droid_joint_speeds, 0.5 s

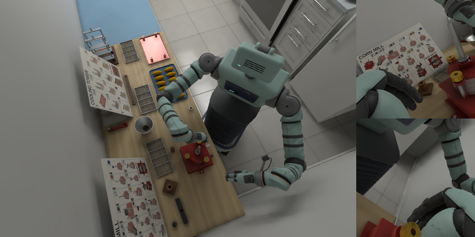R joints 86 39 -37 88 154 -125 -14, 487 -50 149, 2 1 -100, -62 78 -1, 20, tips 13 23 104, 17 56 105, 3 55 106. L joints 59 48 -3 106 114 -101 43, 549 161 181, -5 -42 -91, -75 62 -25, 32, tips 13 -17 105, 18 -62 105, 3 -61 105. Torso joints 148. Base. Camera 743 21 1047, -31 -24 -92, -55 83 -3

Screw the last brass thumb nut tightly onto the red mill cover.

[-0.08, 0.06, 0.05, 0.15, -0.26, 0.24, 0.21, 0.94, 0.002, 0.007, -0.002, 0.000, -0.003, -0.001, 0.000, 0.000, 0.000, 0.00, 0.00, 0.00, 0.00, 0.00, 0.00, 0.00, 0.61, 0.000, 0.000, 0.000, 0.000, 0.000, 0.000, 0.000, 0.000, 0.000, 0.000, 0.000, 0.000, 0.000]
